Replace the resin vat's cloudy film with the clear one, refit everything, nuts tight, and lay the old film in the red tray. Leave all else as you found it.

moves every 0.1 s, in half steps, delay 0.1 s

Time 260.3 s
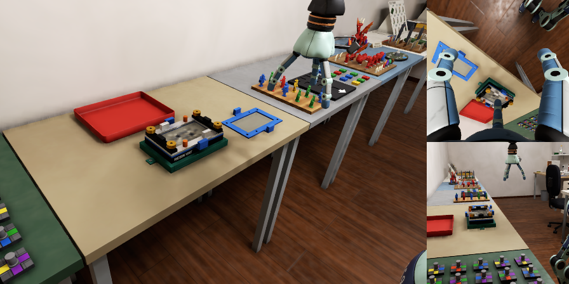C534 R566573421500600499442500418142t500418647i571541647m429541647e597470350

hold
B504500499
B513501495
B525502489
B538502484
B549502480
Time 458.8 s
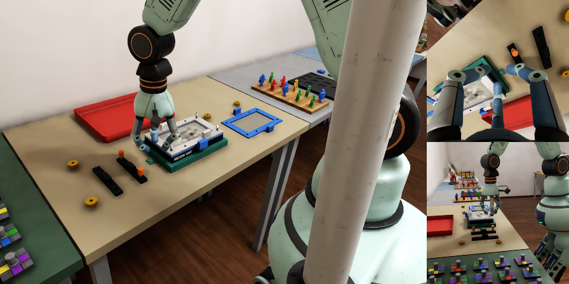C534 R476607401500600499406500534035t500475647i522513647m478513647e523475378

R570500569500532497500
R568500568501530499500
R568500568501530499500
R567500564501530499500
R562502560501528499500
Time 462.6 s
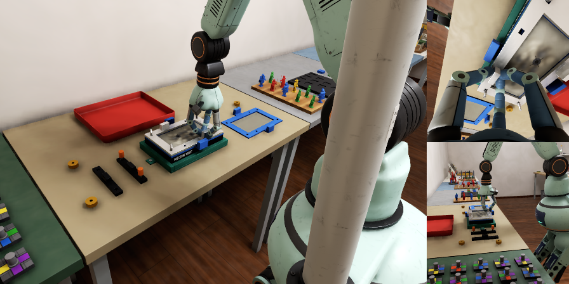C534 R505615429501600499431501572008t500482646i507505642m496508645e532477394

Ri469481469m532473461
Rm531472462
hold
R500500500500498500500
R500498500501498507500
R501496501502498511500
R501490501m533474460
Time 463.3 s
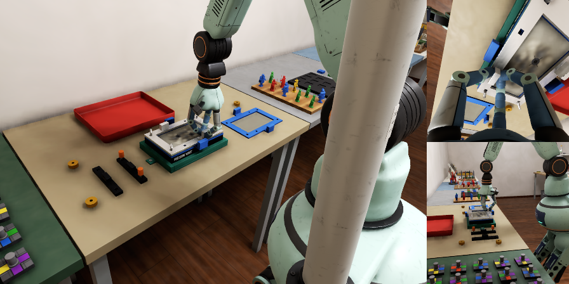C534 R505614429497600500430498572005t500483645i506505642m497506645e533477393

R500486500500500503500t500533477
R499488501
hold
hold
hold
hold
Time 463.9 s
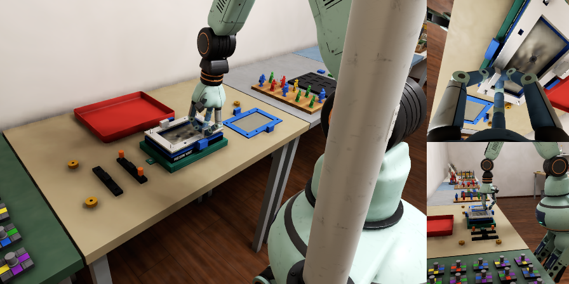C534 R505612429495600501430496572004t500484645i506505642m497505644e535475392

R500494500
R501490499501498501500
R501480499
R500472500
R500466500
R500468500
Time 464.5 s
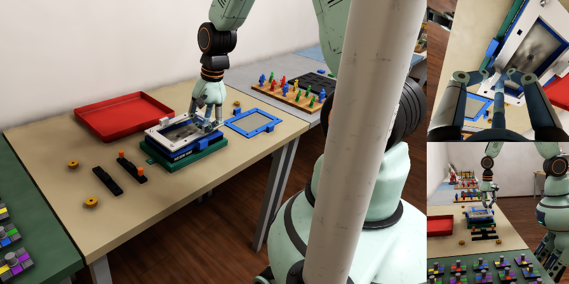C534 R505609429495600501430496571005t500484645i506505642m497506644e537473390

R500480500
R501492501500500500500
hold
hold
hold
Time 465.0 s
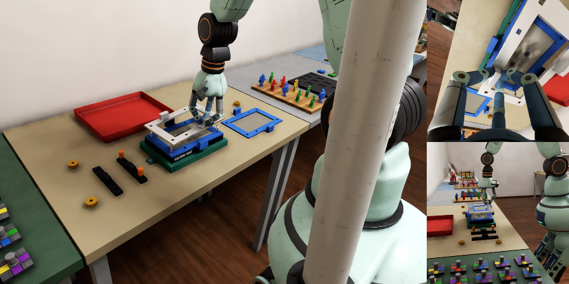C534 R505604429495600501430496571005t500484645i506505642m497506644e539471387

R502500520
R502500544
R503500570
R505498587500502503500
R506498597
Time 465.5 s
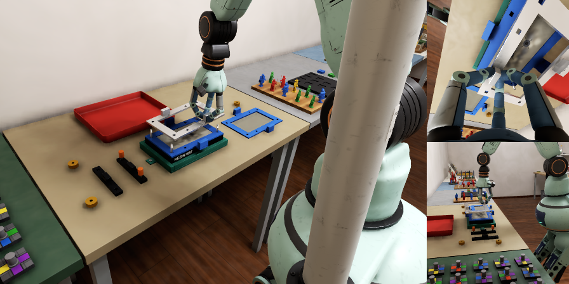C534 R505604438495600501430496571005t500484645i506505642m497506644e538473392

R505498602500502503500
R507500601
R507500604
R504500604500500503500
R504500601500502503500
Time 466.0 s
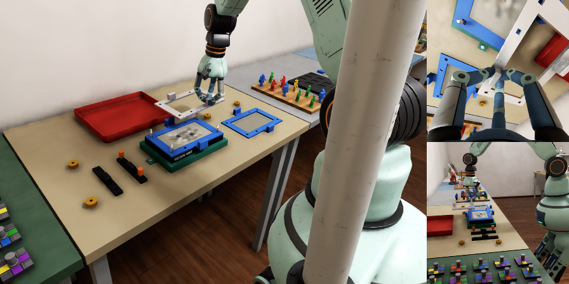C534 R507605466494600500431496572005t500484645i506505642m497506644e537484407

R507500604
R507502604
R504516598500500503500
R503534591
R502558568500502503500
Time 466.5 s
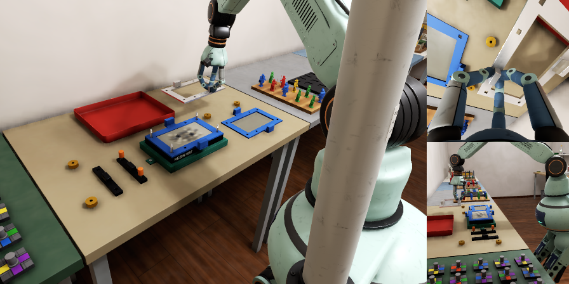C534 R508606494493600498431496573005t500484645i506505642m497506644e538501423

R502574541
R500568518
R500554506
R500538500
R499524499
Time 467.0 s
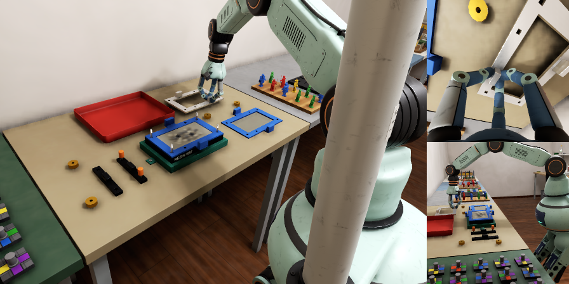C534 R509624504492600498432496573005t500484645i506505642m497506644e537520433

R499512499
hold
hold
Rt500518490i482489486m520486483
R501502499t500500501i499500500m501500500
Rt500498500i501501500m498501500
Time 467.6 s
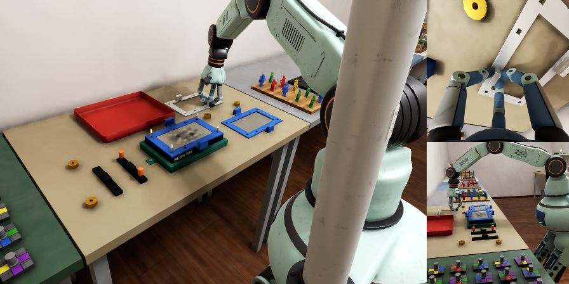C534 R509626504492600498432496573005t500483645i507505643m497506645e537521433

R500502500t500496500i503502500m496501500
R500502500t500492499i508504501m487505500
Rt500490500i510504502m483506501
Rt500493501i509504503m482507502
Rt500501501i506503502m484506502
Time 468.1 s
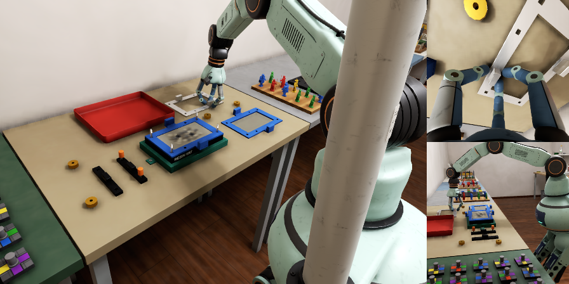C534 R509626504492600498432496573027t500473645i516510644m485511644e537521433

Rt500503501i504502502m494502502
Rm501499501
hold
hold
R500486500i501500500
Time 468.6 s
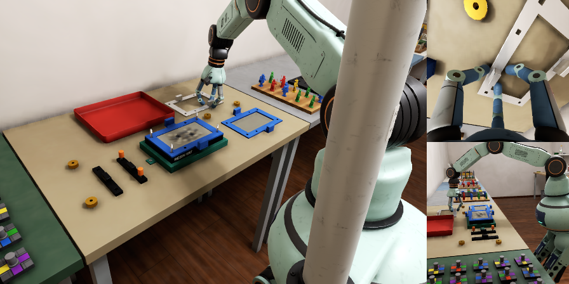C534 R509627504492600498432496573034t500475647i521512647m477513647e537521433

R499470499
R500454497
R499444490
R498434467500500497500
R495432440
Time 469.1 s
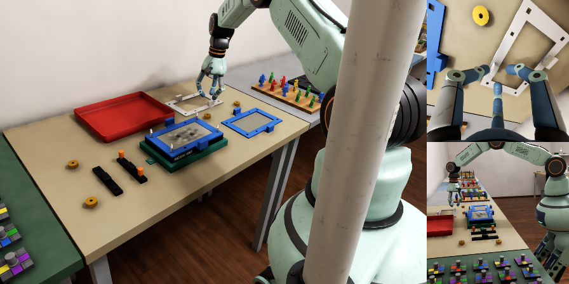C534 R509616502492600498432495573034t500475647i522512647m478513647e538514431

R494454415500500497500
R493478399499500496500
R492492392499498496500
R494500393
R492500392499500496500
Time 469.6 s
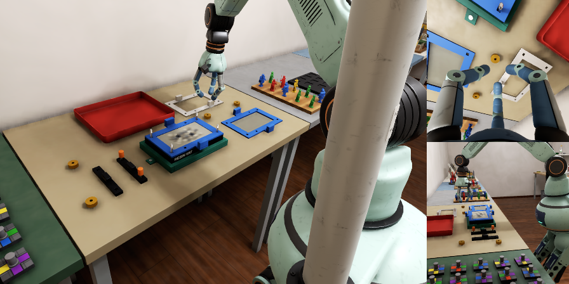C534 R507607477495600499431497573034t500475647i522512647m478513647e537492415

R492500389499500496500
R491500390
R492500389497498497500
R494500391499498496500
R494500393499500496500
